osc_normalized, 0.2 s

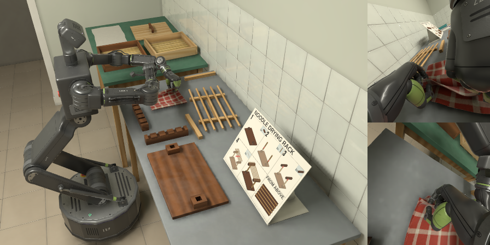R 438 101 16, -2 -26 -97, 27 93 -26, 0, tips 18 40 105, 19 56 107, 7 44 66, -10 42 58, -22 41 53. L 576 86 19, -2 -43 -90, -40 83 -39, 0, tips 18 -38 106, 19 -55 107, 7 -45 65, -10 -42 58, -22 -41 53. Base. Camera 61 -1750 1166, 24 77 -59, 95 -32 -3

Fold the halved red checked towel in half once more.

[0.000, 0.000, 0.000, 0.000, 0.000, 0.000, 0.79, 0.001, -0.039, 0.013, 0.000, 0.037, 0.006, 0.000, 0.004, 0.009, 0.001, -0.012, 0.032, 0.001, -0.002, 0.024, 0.000, 0.000, 0.000, 0.000, 0.000, 0.000, 0.80, -0.005, 0.043, 0.010, -0.006, -0.038, 0.006, 0.000, 0.013, 0.038, 0.001, 0.009, 0.022, 0.001, 0.008, 0.024, 0.000, 0.000, 0.000]
